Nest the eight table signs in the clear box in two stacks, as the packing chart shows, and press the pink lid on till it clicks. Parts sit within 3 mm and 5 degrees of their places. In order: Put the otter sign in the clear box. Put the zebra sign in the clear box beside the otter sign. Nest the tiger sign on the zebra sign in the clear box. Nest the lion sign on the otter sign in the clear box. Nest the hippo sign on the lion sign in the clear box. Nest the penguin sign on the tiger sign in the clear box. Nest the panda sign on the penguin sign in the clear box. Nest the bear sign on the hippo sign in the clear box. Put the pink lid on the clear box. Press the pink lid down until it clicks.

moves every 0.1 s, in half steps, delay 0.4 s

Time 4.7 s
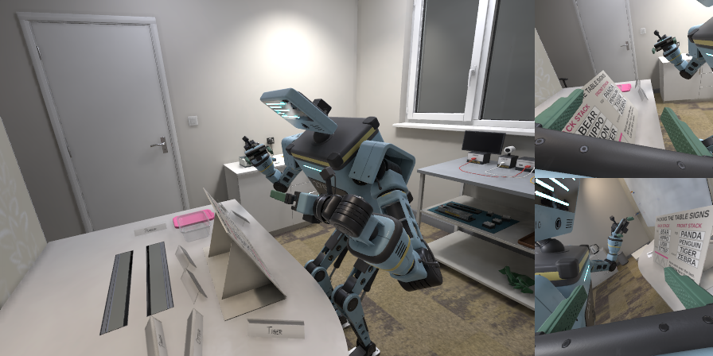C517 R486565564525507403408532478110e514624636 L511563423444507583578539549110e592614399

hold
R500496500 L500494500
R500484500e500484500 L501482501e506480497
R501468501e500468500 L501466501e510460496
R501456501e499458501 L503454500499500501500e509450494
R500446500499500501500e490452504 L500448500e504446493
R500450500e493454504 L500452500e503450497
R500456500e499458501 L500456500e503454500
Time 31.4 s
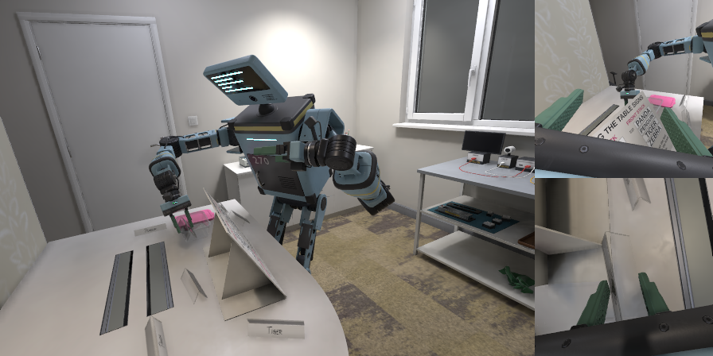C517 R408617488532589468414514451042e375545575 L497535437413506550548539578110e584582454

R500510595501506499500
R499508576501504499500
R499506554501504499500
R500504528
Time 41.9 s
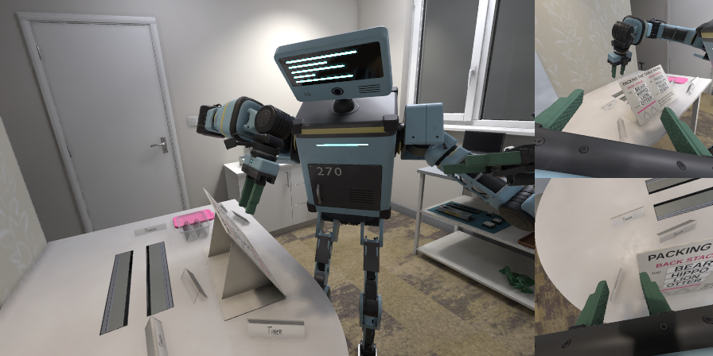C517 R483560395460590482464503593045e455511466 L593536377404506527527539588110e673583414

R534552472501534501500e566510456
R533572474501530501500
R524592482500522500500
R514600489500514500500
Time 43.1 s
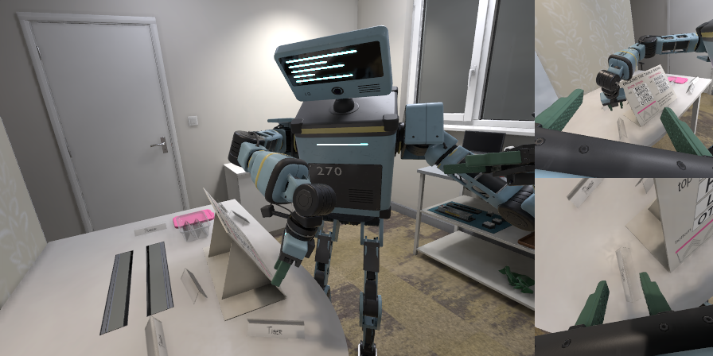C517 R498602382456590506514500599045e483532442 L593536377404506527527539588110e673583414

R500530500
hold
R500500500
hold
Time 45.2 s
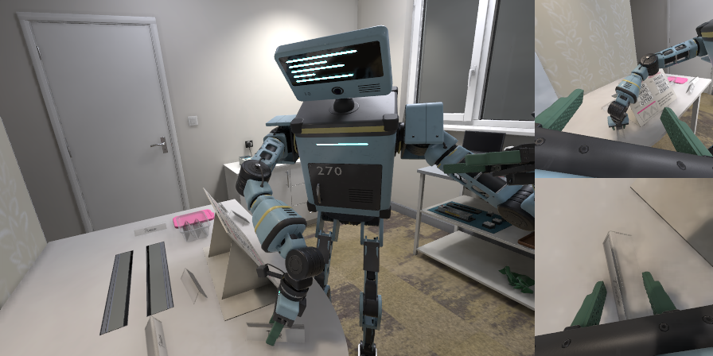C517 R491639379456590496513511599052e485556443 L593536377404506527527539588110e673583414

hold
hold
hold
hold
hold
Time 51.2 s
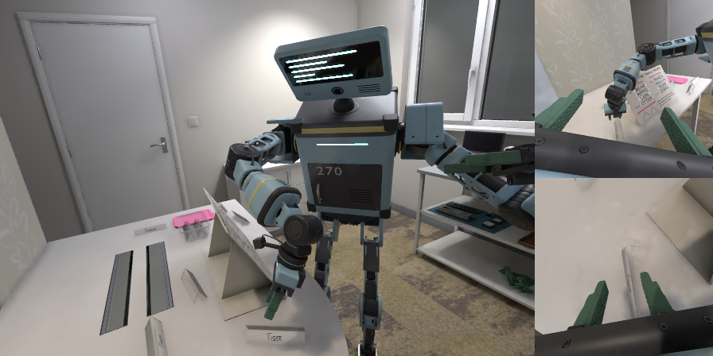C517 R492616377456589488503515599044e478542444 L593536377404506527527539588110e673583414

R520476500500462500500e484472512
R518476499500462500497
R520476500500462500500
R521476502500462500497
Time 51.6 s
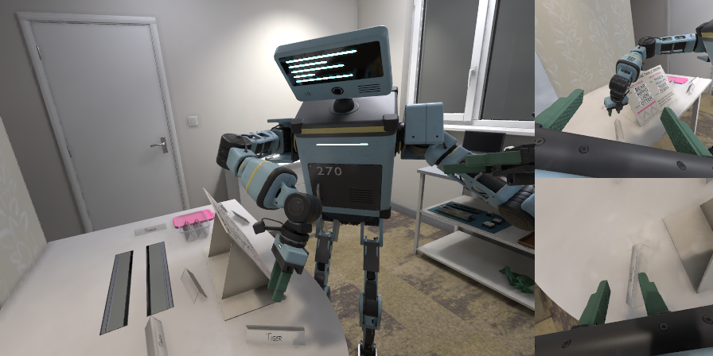C517 R496607377461589476475515596038e473534447 L593536377404506527527539588110e673583414

R520474500499462499500
R520474500501464499497
R520476503501464499500
R521476502500462500497
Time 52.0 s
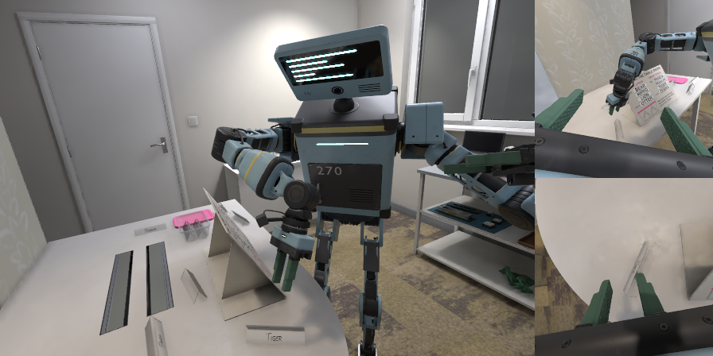C517 R500602377470589466448515584032e469529450 L593536377404506527527539588110e673582415

R521476502500462500500
R521474502499462499497
R520476503499462499500e484486515
R521476505500462500497e491482511
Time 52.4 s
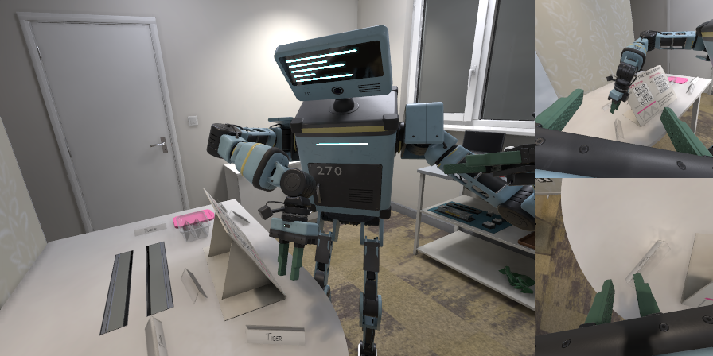C517 R505596377481589459426515566026e465526453 L593536377404506527527539588110e673582415

R521474505500462500500e487492513
R523474503500462500497e489496511
R521476505500462500500e490496510
R520474503499462499497e490496510
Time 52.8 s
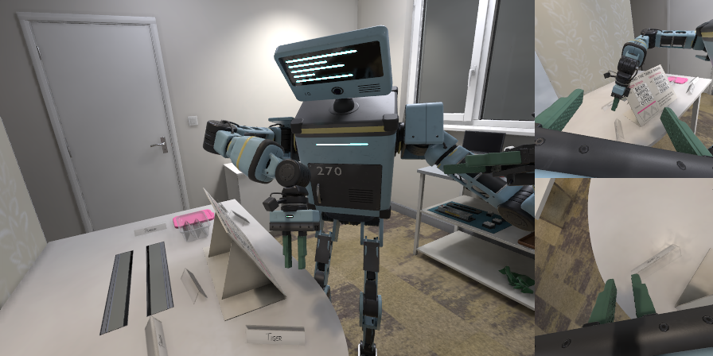C517 R510591378494589455410515541020e461523456 L592536377404506527527539588110e673583414

R521476505500462497500
R521474505500462500497
R521474505500462500500
R520476506500462500497
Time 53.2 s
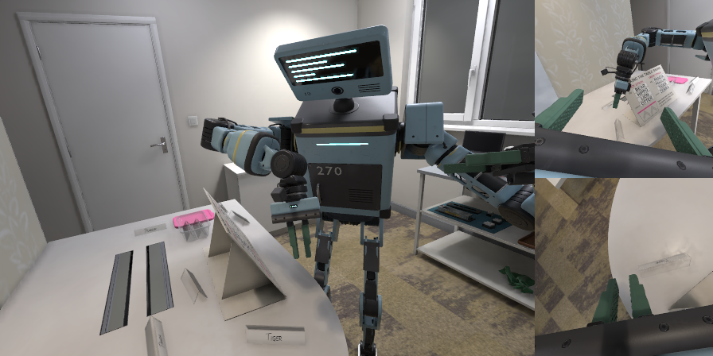C517 R514585379507589455402514514014e459521459 L593536377404506527527539588110e673582414

R520474506500462500500
R520476506500462500497
R521476507500462500500
R521476507500462500500
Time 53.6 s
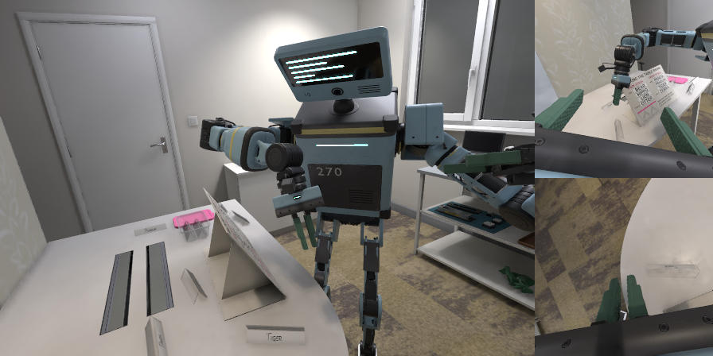C517 R519579380520589459402515485006e458522460 L593536377404506527527539588110e673583414

R520474506500462500500
R520474506500462500500
R520476506499462499500
R520476509500462497500
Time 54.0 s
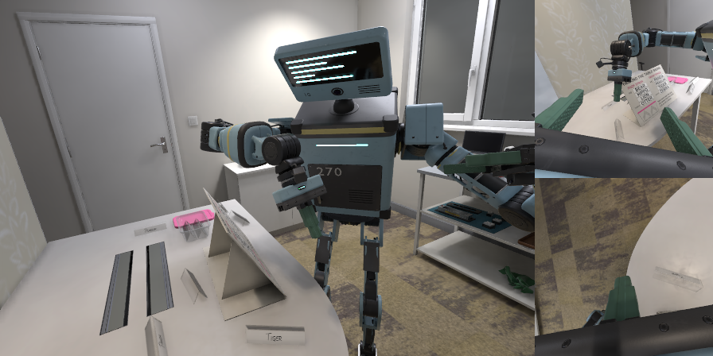C517 R524574382531589466411514457000e458523460 L593536377404506527527539588110e673583414

R520474509500462500500
R518474507500462500500e521492485
R518476507500462500500e523494483
R518476507500464500500
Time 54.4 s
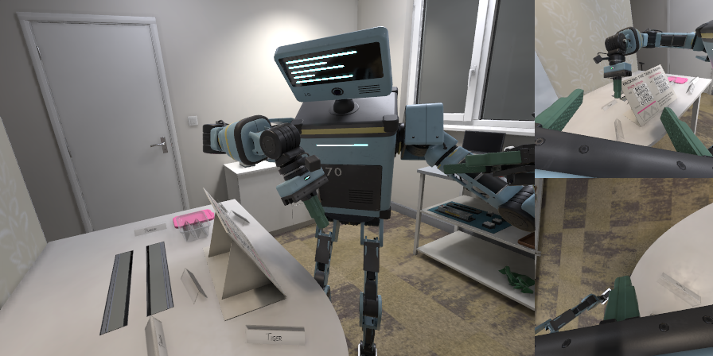C517 R528568383540589476427515433000e459524458 L593536377404506527527539588110e673583414

R515482507500470500500
R510484504500478500500
R506492503500488500500
hold
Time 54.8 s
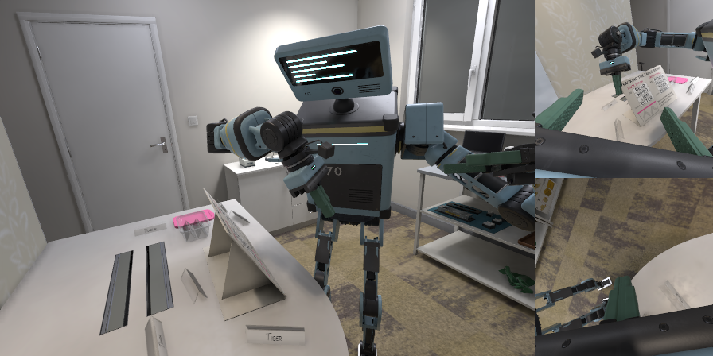C517 R532562385544589489449515415000e464524454 L593536377404506527527539588110e673583414

R500500500
hold
hold
hold
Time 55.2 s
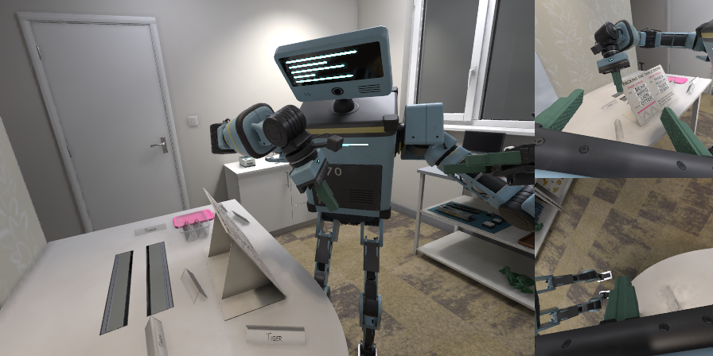C517 R534560386546589495462515409000e467524452 L593536377404506527527539588110e673583414

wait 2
R501502499
hold
R500500500
hold
B500499499
B499497497
B499494493
B498490489
R497500500 B497486486
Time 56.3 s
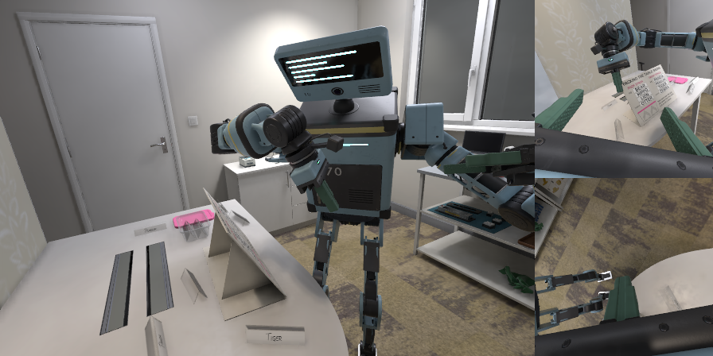C517 R534560386546589495461515409000e467524452 L593536377404506527527539588110e673583414

B496483482
B496481479
B496478476
B495475473
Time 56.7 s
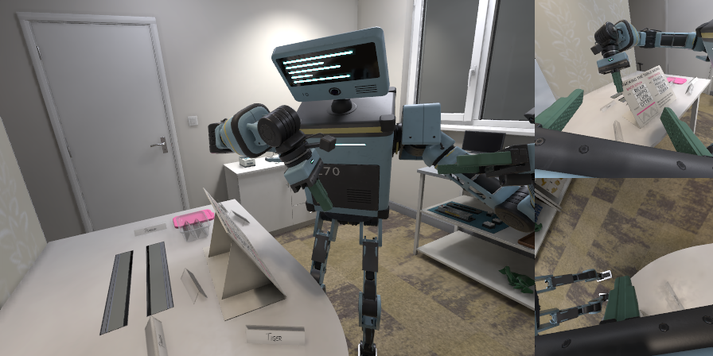C517 R530560388545589494460515410000e464524455 L588536378404506529529539587110e669583414

B494473470
B493471468
B493469466
B492467464
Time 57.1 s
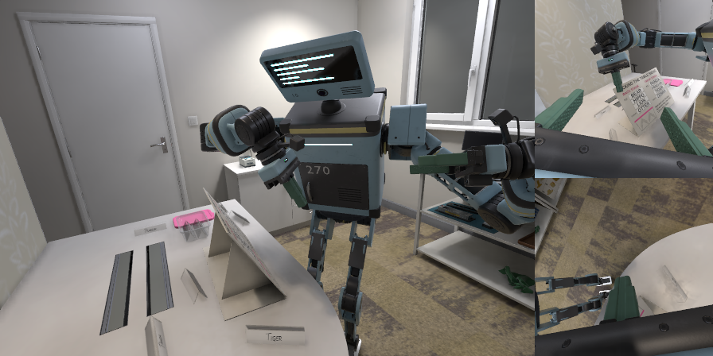C517 R515560396545589491454515412000e454524468 L573536383406506534534539585110e656583413

B492465462
B492464460
B491463459
B491462459
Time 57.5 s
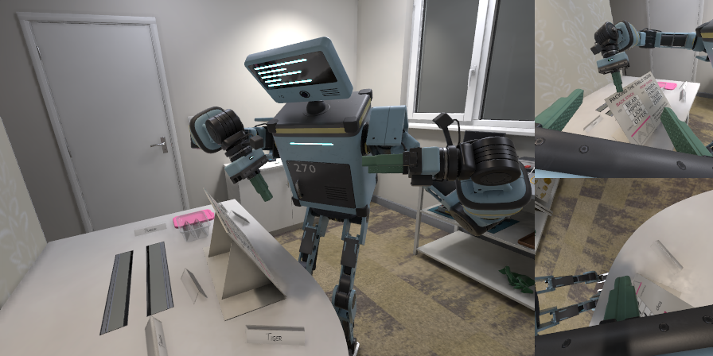C517 R494560410544589487446515417000e440524488 L550536392410506544542539582110e635583414

B491462459
B491462458
B491462458
B492463459
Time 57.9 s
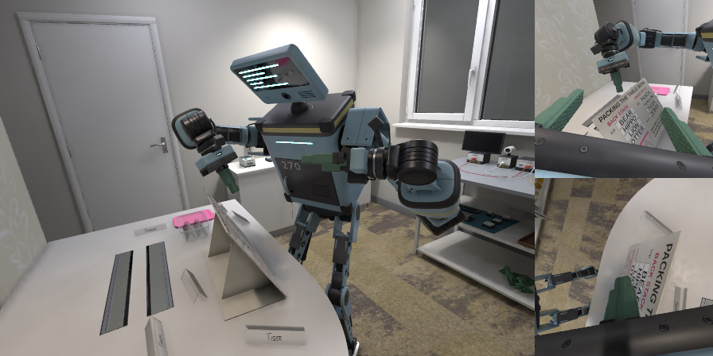C517 R469560431542589482436515425000e425524515 L523536406416506554552539576110e610583417

B492464460
B492465461
B492466463
B492467465
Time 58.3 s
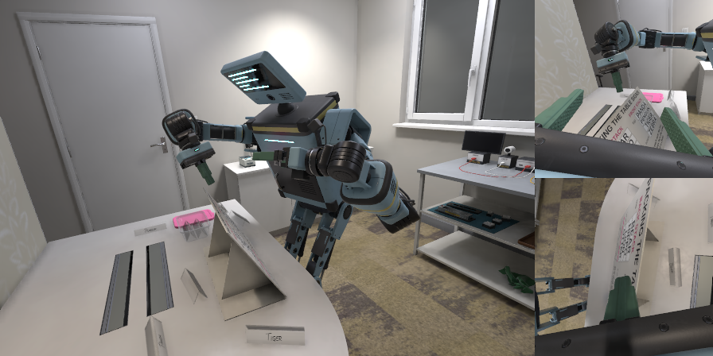C517 R447560456539589476427515433000e414524545 L496536424424506565561539568110e585583424

B493469466
B494472469
B494474472
B495476474
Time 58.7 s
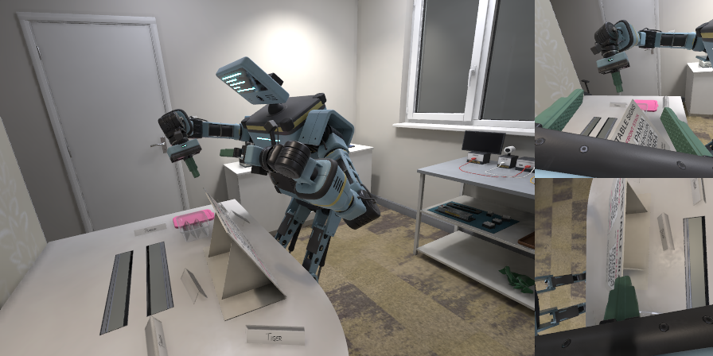C517 R428560482536589472419515443000e406524574 L474536444432506573569539561110e562583434

B496479477
B496482480
B497485484
B497489487
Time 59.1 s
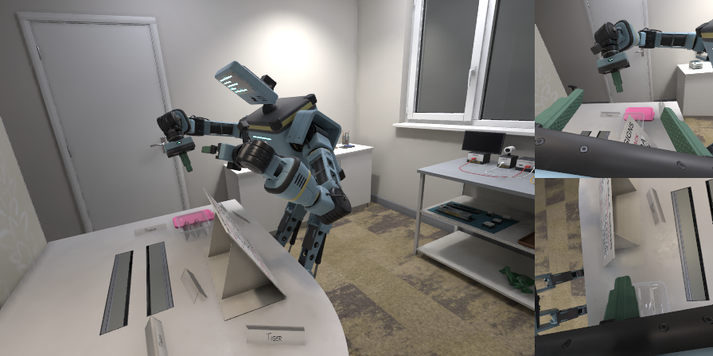C517 R417560502534589469415515450000e403524598 L459536461439507579574539554110e544583443

B498492491
B499495495
hold
hold
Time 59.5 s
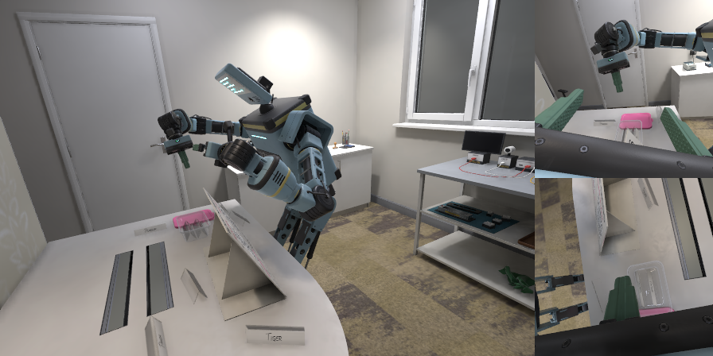C517 R409560520531589466411515456000e402524614 L448536475445507583578539549110e533583451

hold
hold
hold
R497522506
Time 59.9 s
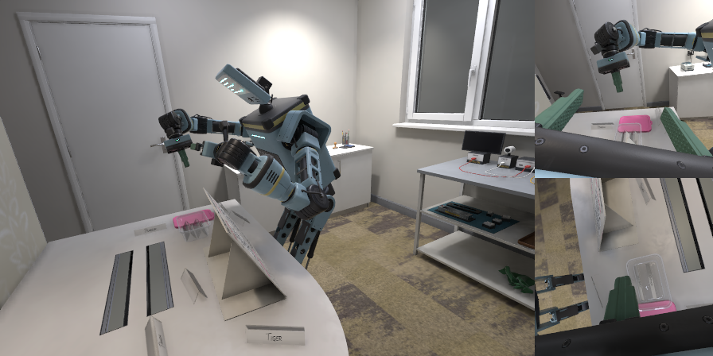C517 R408560524531589466410515458000e402524618 L445536479446507584579539547110e530583453

R496548510
R496578510
R497598506
R500608503
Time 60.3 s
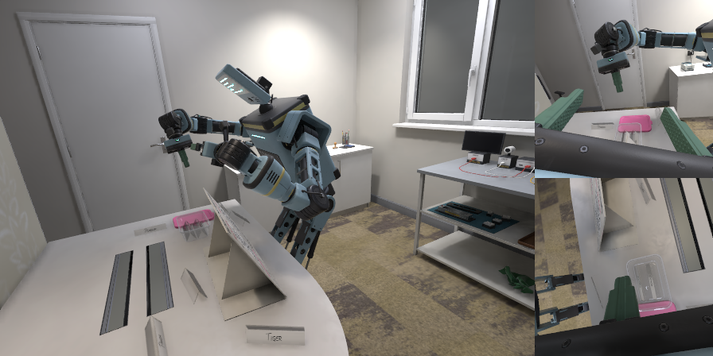C517 R408560524531589466410515458000e402524618 L445536479446506584579539548110e530583453

R500608500500502500500
R500608500
R500608500e501550499
R500608500e504550493
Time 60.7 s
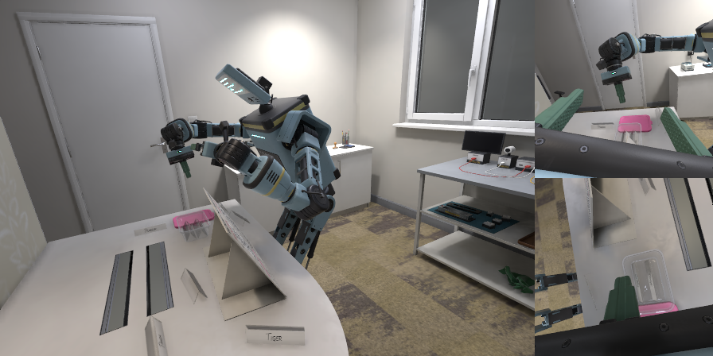C517 R407576526531589466411515458000e400532621 L445536479446506584579539547110e530583453

R500604500e507552493
R501586499e509546494
R503564500e507534496
R500532500e503516497
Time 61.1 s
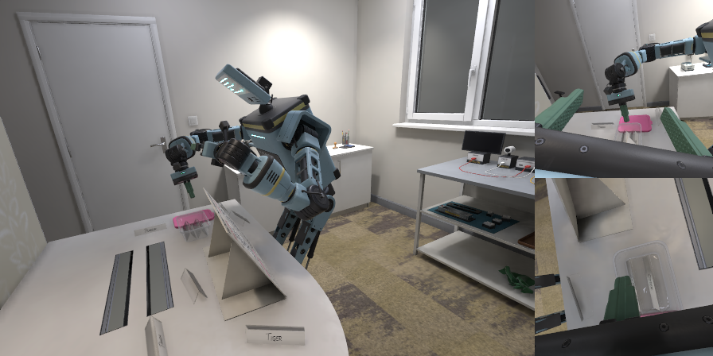C517 R407600526530589466410515458000e400545621 L445536479446506584579539548110e530583453

R499510501e500504500
R500500500
hold
hold
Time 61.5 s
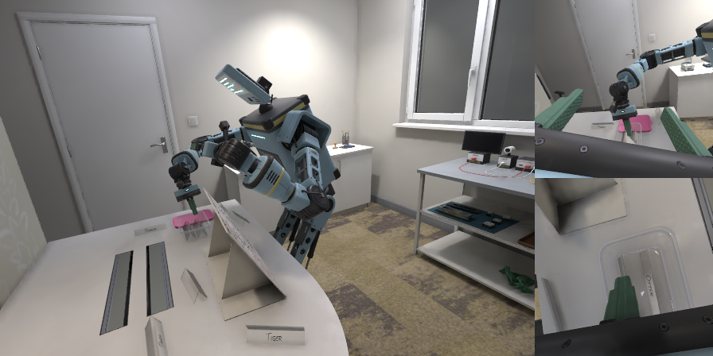C517 R407619526530589466410515458000e402554619 L445536479446506584579539547110e530583453

hold
R498488507500506500540
R495474515499514501540
R490462527500522503540
R488452531500528503540
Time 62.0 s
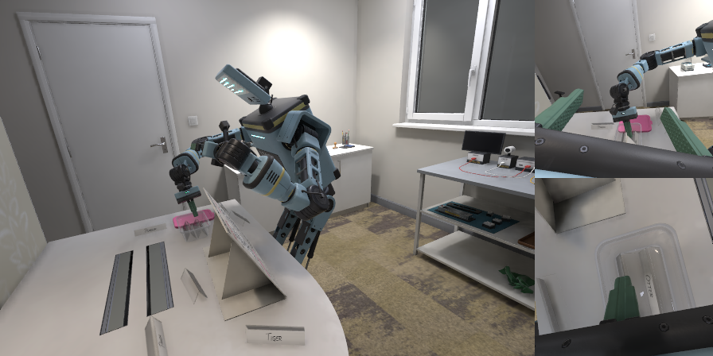C517 R407620526530589466410515458000e402555619 L445536479446506584579539547110e530583453

R488446534500530503527
R488446534500530503500
R488448534499530504500
R487448535500530506500
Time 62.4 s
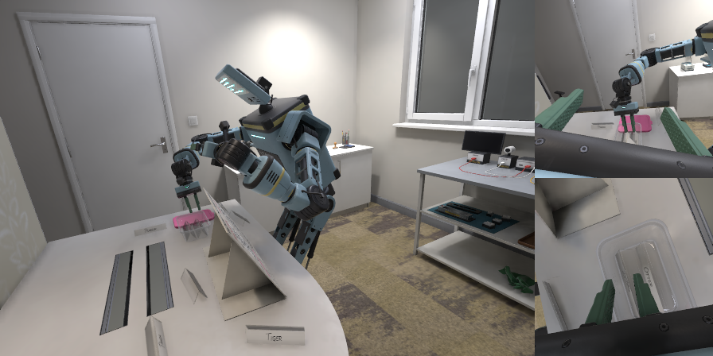C517 R406614530524589462405513470035e400551625 L445536479446506584579539547110e530583453

R487446535501532504500
R488446534500532503500
R488448537500530503500e505458540
R488448537500530503500e506460538
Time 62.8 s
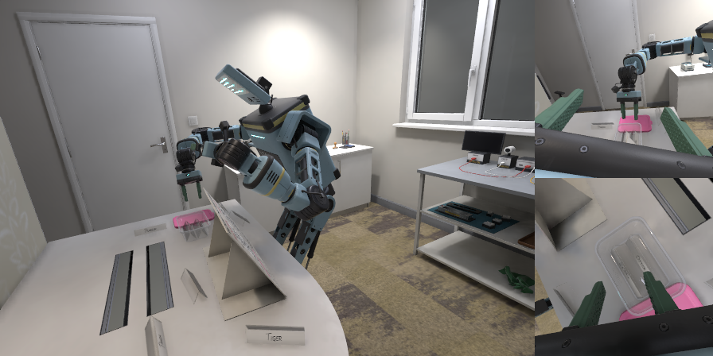C517 R403602537512589457401510493055e398542636 L445536479446506584579539548110e530583453

R487448535499530504500e509460536
R487446535500530506500e509466536
R488446537501530504500e511466531
R488450537500530503500
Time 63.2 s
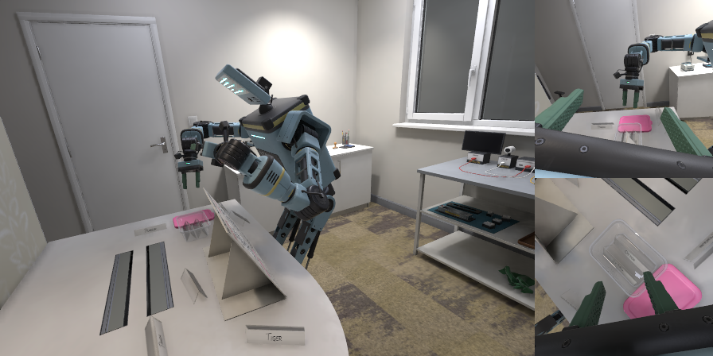C517 R400590545499589455402507517055e399533646 L445536479446506584579539548110e530583453

R487446535499530504500
R488450537500530503500
R488444537501530504500
R489446538501530504500
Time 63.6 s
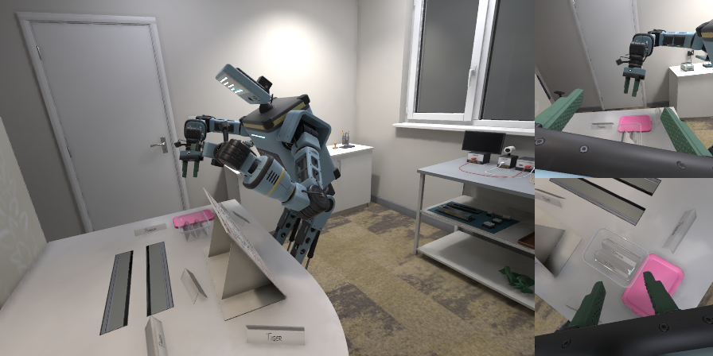C517 R398578553485589456408504539055e401525653 L445535479446506584579539547110e530583453

R487448538500532503500
R488450537500530503500e515470516
R490458530500524503500e515470513
R493470521500518503500
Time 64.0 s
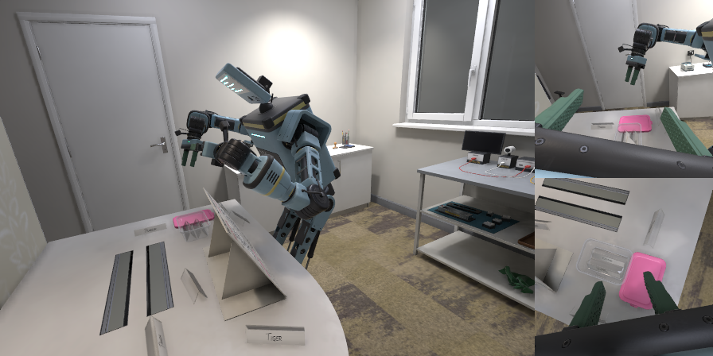C517 R395566562473588461420502560055e404519660 L445536479446506584579539547110e530582453

R497482511
R500496503501502501500
hold
hold
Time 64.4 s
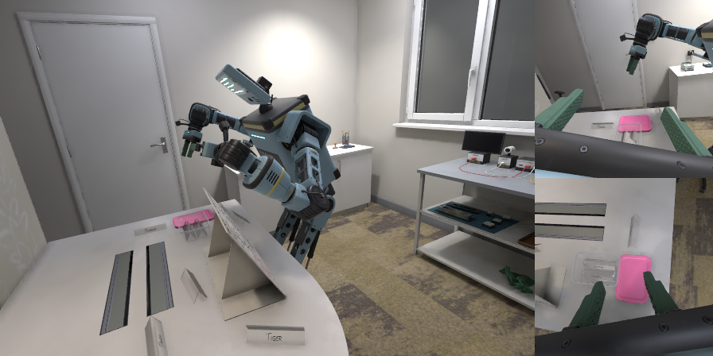C517 R393556569463587466434501575055e407513664 L445536479446506584579539548110e530583453

R500500500
hold
B500501501
B501503503
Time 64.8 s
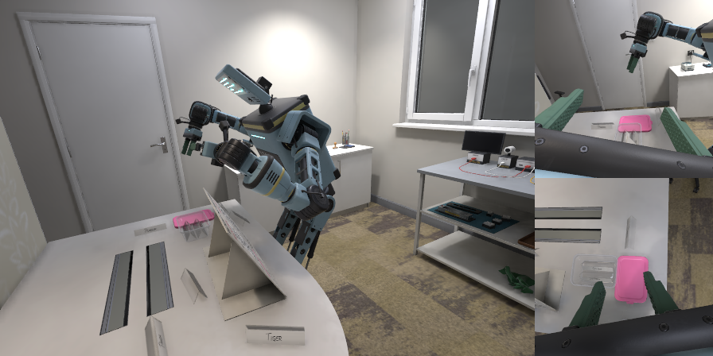C517 R393555570462587468436500576055e407512664 L445536479446506584579539547110e530583453

B501506507
B502510510
B503514514
B504517517
B504519520
B504522523
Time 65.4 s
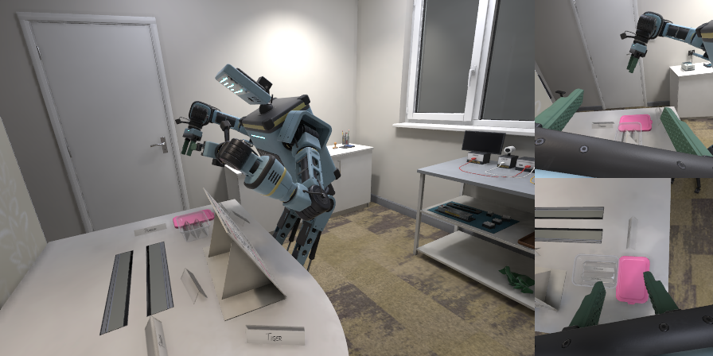C517 R393555567462587467435500576055e407512662 L447536477445507583578539548110e532583451

B504524526
B505527529
B506530531
B506532533
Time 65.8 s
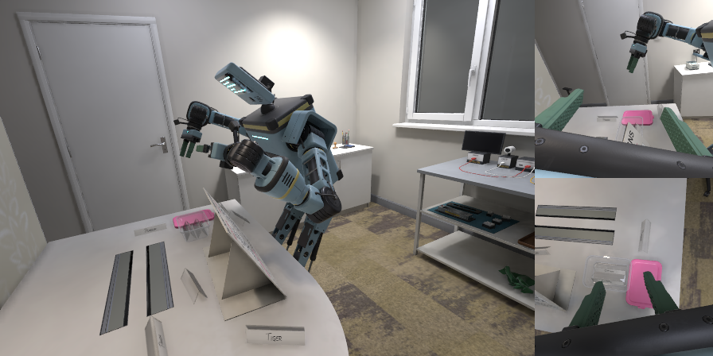C517 R396555554464587466431500572055e405512649 L454536466441506581576539552110e540583445

B506533535
B506535537
B507536539
B507537540
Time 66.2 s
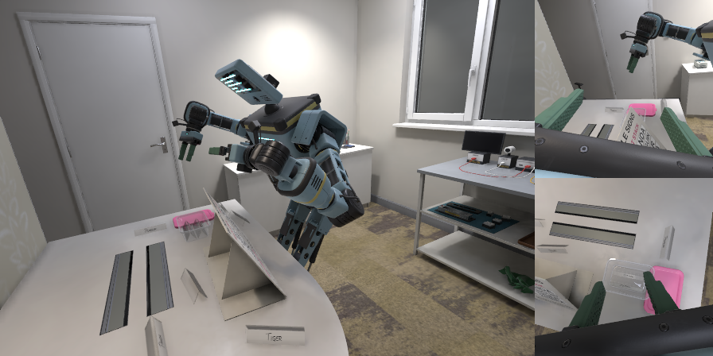C517 R403555531467587462425500566055e403512627 L468536449434507575571539559110e556583436

B507538540
B507539540
B507539541
B507539541
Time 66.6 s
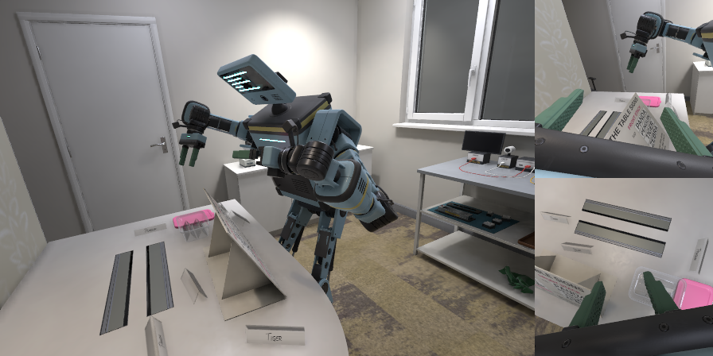C517 R414555503472587459418500557055e404512598 L489536429426506567564539566110e577583426

B507538540
B507537539
B507536539
B506535538
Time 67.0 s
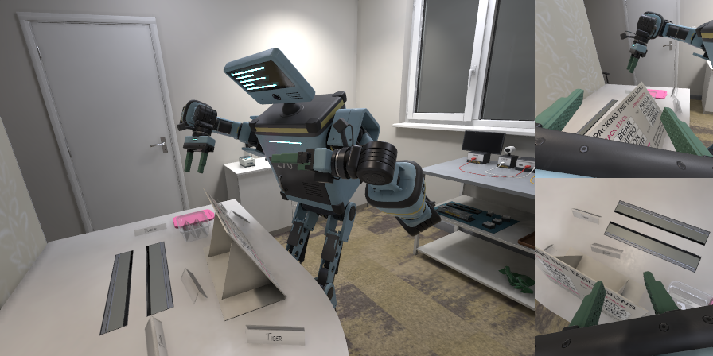C517 R428555477476587456412500548055e408512567 L510536411419506559556539573110e602583417

B506534535
B506532533
B506530532
B505528529
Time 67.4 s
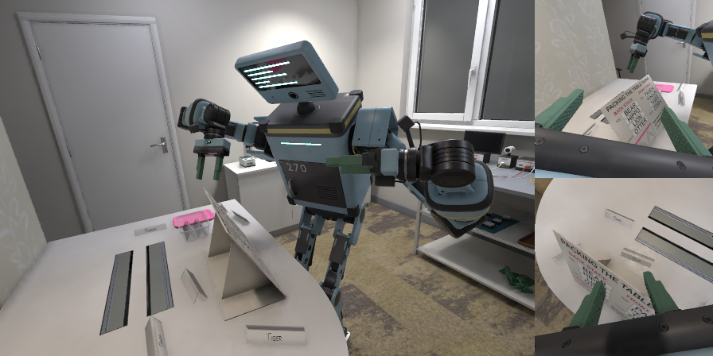C517 R450555447483587453406500535055e416512536 L540536393412506547545539580110e627583412

B505525526
B504522524
B504519521
B504517517
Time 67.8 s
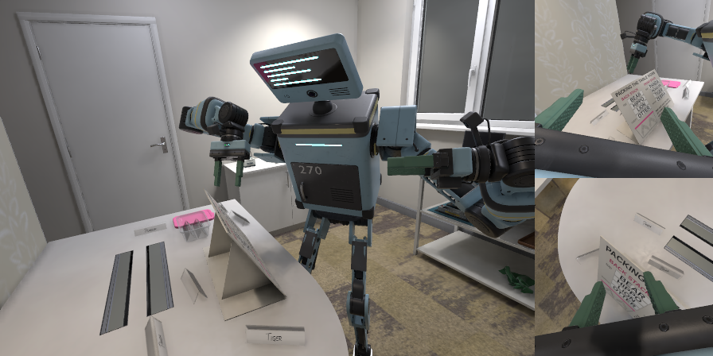C517 R469555426487587452403500525055e426512512 L565536382407506537537539584110e649583410

B503514514
B502510511
B501507508
hold
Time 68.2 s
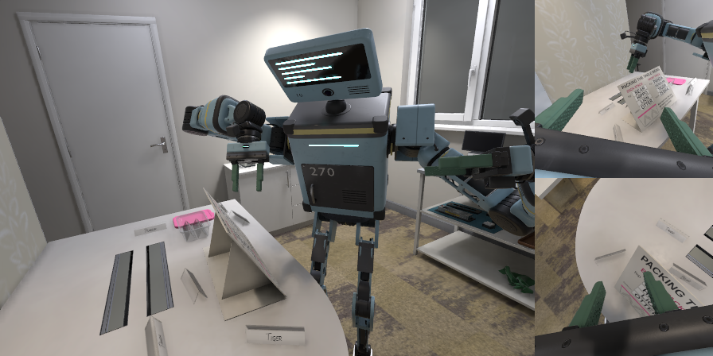C517 R484555413491587451402500518055e435512495 L583536376405506530530539587110e664583410

hold
hold
hold
hold
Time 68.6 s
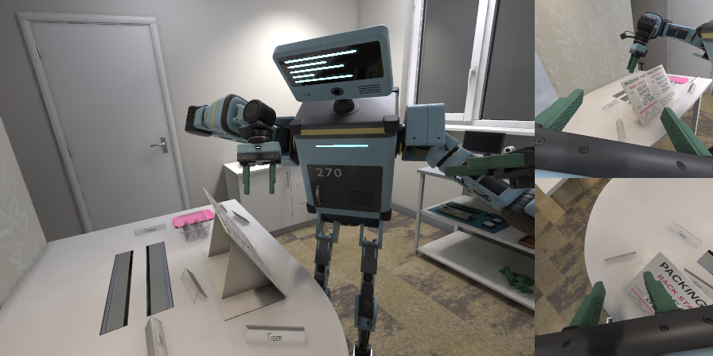C517 R491555407493587451401500514055e439512487 L591536373404506527527539588110e672583410

hold
R501506496500508500500
R500514492499516499500
R502522484499522499500
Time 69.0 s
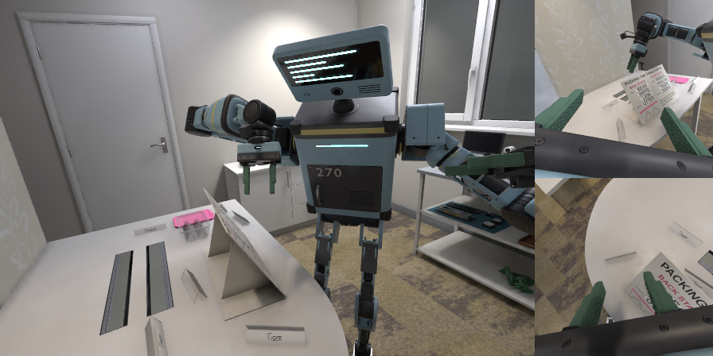C517 R491555407493587451401500514055e439512487 L591536374404507527527539588110e672583411

R502528482499530496500
R503530480499534496500
R503530480497532497500
R502530482497532497500
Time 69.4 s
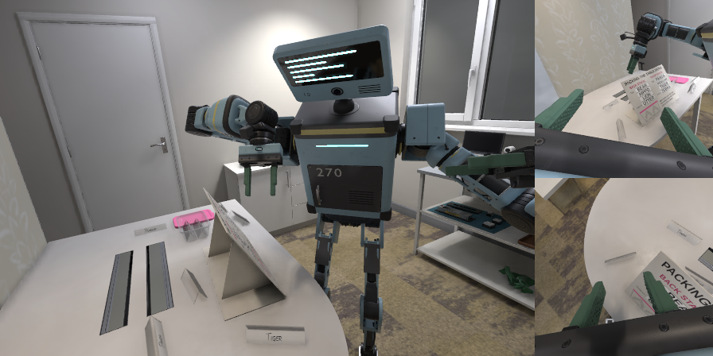C517 R491556406491587451402501520055e440512485 L591536374404506527527539588110e672583411

R502530482500534497500e522502462
R503530480500534497500e523498464
R505530482497532497500
R503530483497532497500
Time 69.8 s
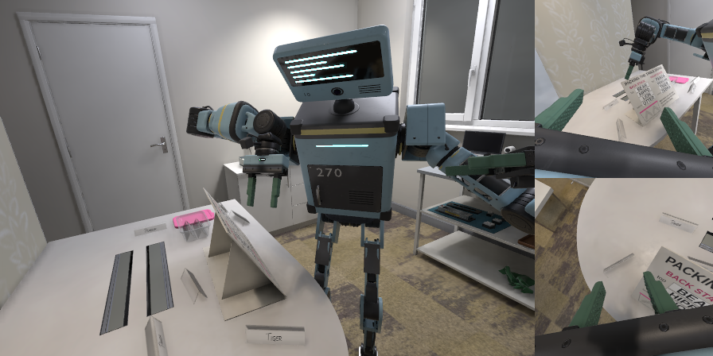C517 R492562401481586453409504542055e444512478 L591536374404506527527539588110e672583410

R502530482497532497500
R505530482499532496500
R506530483500534497500
R503530483499534499500
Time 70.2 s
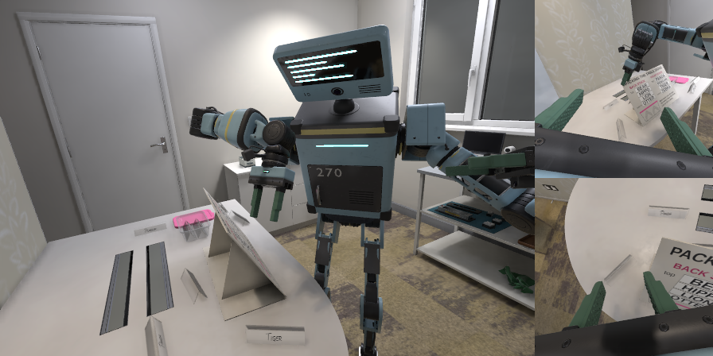C517 R492569397472586458423507564055e449513469 L591536373404506527527539588110e672583411

R503530483497532497500
R503530483499532496500
R505530482499532496500
R506530483497532497500e529512472
